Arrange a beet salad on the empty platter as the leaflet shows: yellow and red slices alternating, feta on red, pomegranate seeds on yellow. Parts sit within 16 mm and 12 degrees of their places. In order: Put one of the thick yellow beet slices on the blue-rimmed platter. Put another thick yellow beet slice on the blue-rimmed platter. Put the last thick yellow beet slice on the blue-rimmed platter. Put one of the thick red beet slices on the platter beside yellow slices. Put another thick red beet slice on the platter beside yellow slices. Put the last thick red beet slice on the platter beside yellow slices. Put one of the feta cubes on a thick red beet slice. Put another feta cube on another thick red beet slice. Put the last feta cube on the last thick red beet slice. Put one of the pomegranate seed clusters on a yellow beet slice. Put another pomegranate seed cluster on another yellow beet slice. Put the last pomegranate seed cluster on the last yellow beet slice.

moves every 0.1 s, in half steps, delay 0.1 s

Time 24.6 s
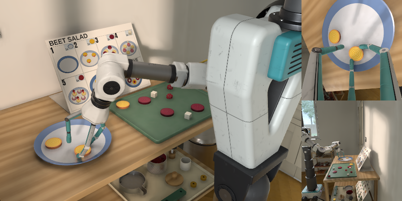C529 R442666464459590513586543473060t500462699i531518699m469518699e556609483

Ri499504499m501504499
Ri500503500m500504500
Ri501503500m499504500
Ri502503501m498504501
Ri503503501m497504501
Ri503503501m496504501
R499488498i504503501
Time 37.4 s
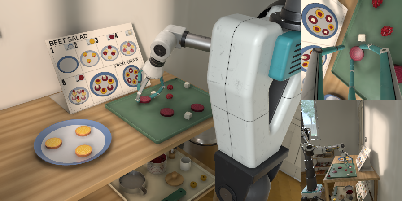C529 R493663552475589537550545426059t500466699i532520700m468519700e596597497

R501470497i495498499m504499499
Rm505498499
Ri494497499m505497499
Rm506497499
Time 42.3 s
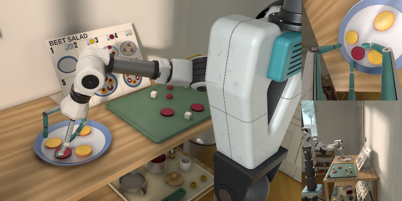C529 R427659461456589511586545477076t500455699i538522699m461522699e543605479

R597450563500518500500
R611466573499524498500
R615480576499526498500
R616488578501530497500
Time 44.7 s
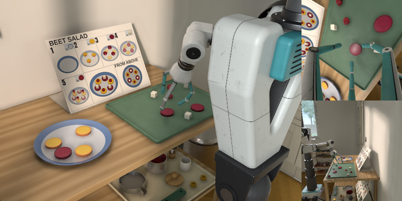C529 R518656525478591536547542423077t500455699i539522699m461523699e623589493

R494514506
R491532512
R486544517
R488546516
R489538513500500500500
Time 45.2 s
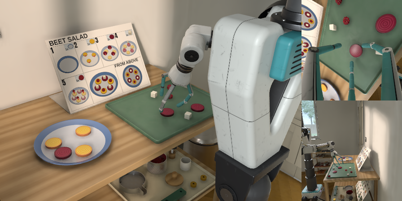C529 R517660526478591536547542423077t500455699i539522699m461523699e622591493

R493530508t500503500i498499500m502499500
R496518505t500508500i493496500m507496500
R496510502t500501500i498499500m502499500
Rt500505499i492496499m508496499
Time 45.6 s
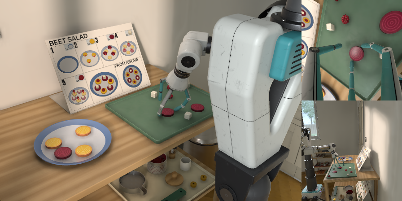C529 R516665528478591536547542423071t500459699i536521699m463521699e620593492

Rt500510498i487493498m513493498
Rt500513498i485492497m515492497
hold
Rm512496498
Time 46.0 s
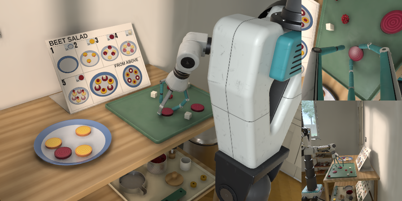C529 R516666529478591536547542423054t500469698i531515699m468515699e620594492

R501494497t500494502i499504501m502503501
R501486497i498504501
R501474497i498504501m503504501
R500458496i497503501
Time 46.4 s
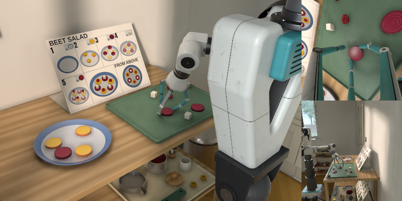C529 R516666529478591536547542423057t500467699i532516699m468516699e620593492

R498448496i496501500m504501500
R498456496m505500500
Ri495499499m505499500
Ri494498499m506498499
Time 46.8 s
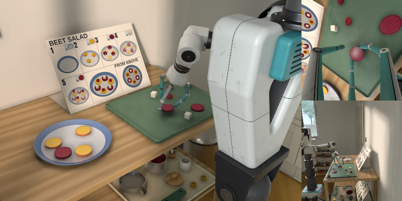C529 R516659529478591536547542423059t500466699i532519700m468519700e620591493

Rm506498499
R501496497i494497499
Ri493497499m507498499
Rm507497499
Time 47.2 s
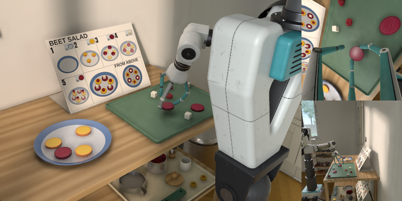C529 R516658529478591536547542423059t500466699i532519700m469519700e620591494

Ri492498498
R498494496m508497498
R484482491500498500500i492498498
R465468483500494500500m509498498
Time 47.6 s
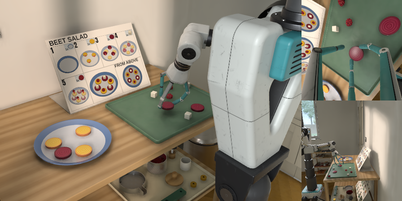C529 R516658529478591536547542423057t500466699i531517700m468517700e620591494

R436458471500486500500i491498498
R412456460500478500500
R390464449500470500500m509499499
R375472443501462502500i491499499m510499498
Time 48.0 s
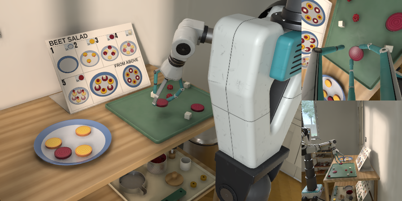C529 R508653526476591535552542425057t500466699i531517699m469517700e614592495

R369482440501456502500i490499499
R367488441501452502500
R370492442501450502500
R373494444502448504500m510499498
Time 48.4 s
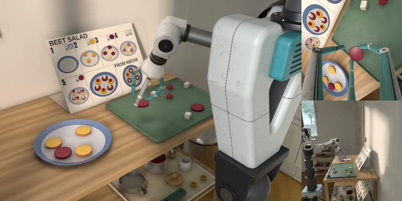C529 R487650517469591528567542439057t500466699i531517700m469517699e598596497

R377496447502448504500i489498498
R379498446502448504500i488498498m511499498
R377496447501448502500
R374496446501448502500
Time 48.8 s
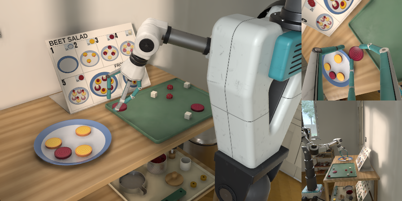C529 R467650508461590519581543460057t500466699i531517700m470517699e583598497

R371498444501448502500i487498498
R366500444500448504500
R365508442502452504500
R368516443502456504500m512499498
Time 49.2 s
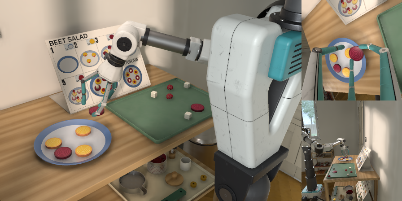C529 R446650499457590507589544484056t500466699i531517700m470517699e566597495

R380530448502464504500i487499498
R397544454501472502500
R426556465501482502500i486499498
R454560475i486498498
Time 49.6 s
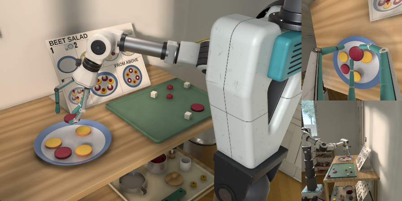C529 R426654491455589498589545504056t500466699i531517700m470517699e548596489

R477556488m513498499
R492544493
R498530496m514498498
R499518498t500497501i489500498m511499498
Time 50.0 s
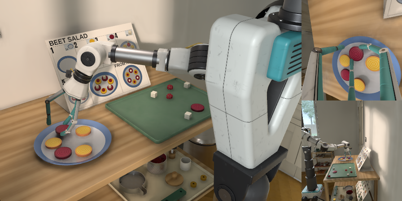C529 R420663488455589496589545508056t500466699i530517700m469518700e542598485

Rt500491500i495503498m506503498
R500500496i496504498m504503498
Ri497503498m503504498
R501498497i498502499m502503499
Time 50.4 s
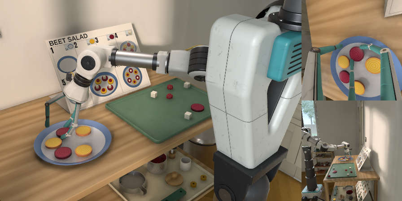C529 R420666488455589496589545508064t500458699i531520699m469520699e542599484

Ri499501499m501502499
Ri500501500m501501500
Ri501501500m500501500
Ri501500501m499501500
R501494497i502500501m498501501
R501476497i503500501
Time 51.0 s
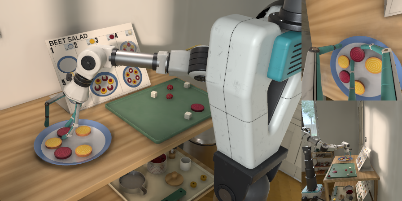C529 R420665488455589496589545508069t500457699i533522699m467522698e542599484

R506454499t500498500i505501501m496501501e505492509
R527432508500504500500i505501500m496500500
R557424516500510500500m496500500
R590432530500518500500
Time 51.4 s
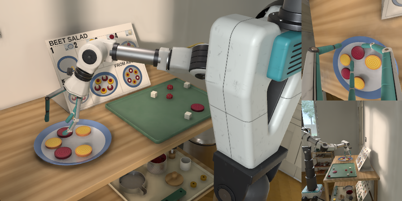C529 R422659488455589497589545507076t500455699i538523699m462523699e544598485

R614448537499526498500
R631466542499532498500
R636480544499538498500
R638490543498542496500
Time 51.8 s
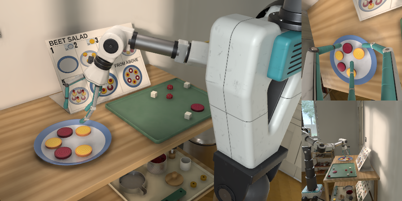C529 R440651495455589503589545494077t500455699i539523699m461523699e559597493

R638494543498544496500
R638496543498546496500
R638496543498548496500
R635496542498550496500e614496503
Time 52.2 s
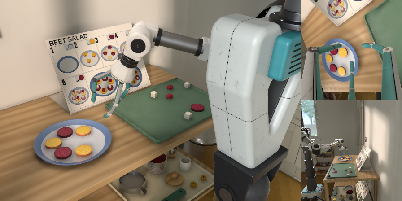C529 R462650503458590513585544472077t500455699i539523699m461523699e579598497

R633498543498550496500
R631498542499550498500
R629498543501552497500
R630498540498552496500
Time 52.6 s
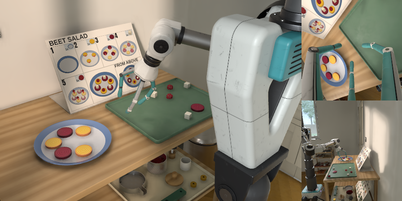C529 R484650511463590523575543449077t500455699i539523699m461523699e597597497

R631496542498552496500
R632496544498550496500
R634496545500548496500
R635498546500548496500
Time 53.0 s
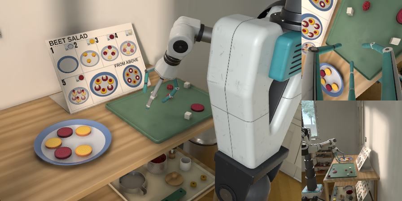C529 R505650519472591531558542430077t500455699i539523699m461523699e612593496

R637500545498546496500
R635502546499542498500
R635506546499538498500
R627512544501532497500
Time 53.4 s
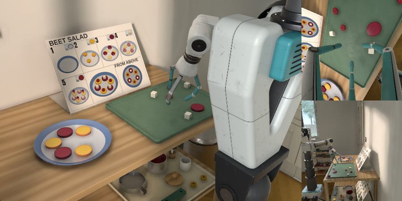C529 R527651527481591536540541418077t500455699i539523699m461523699e628585493

R614516540501528497500
R593520531501520497500
R570522523
R543516513500506500500
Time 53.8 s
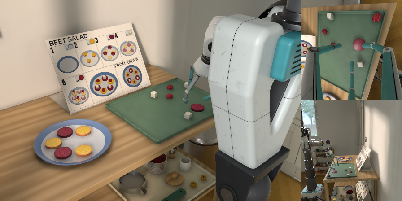C529 R546654533488591539528540413077t500455699i539523699m461523699e640575490

hold
hold
R502498499
hold
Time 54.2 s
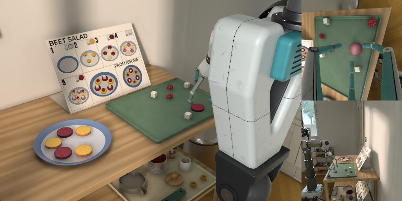C529 R550656535488591539526540412077t500455699i539523699m461523699e643572488

hold
R498516505
R495532512
R495546516
R494546517
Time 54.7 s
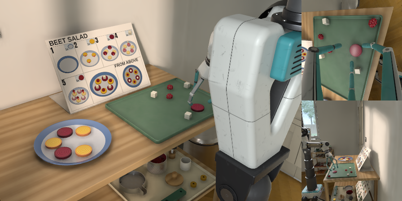C529 R549659536488592539526540412077t500455699i539523699m461523699e643573488

R496538514
R496528509t500503500i498498500m502498500
R497518504t500508500i493496500m507496500
R496510502t500501500i498499500m502499500
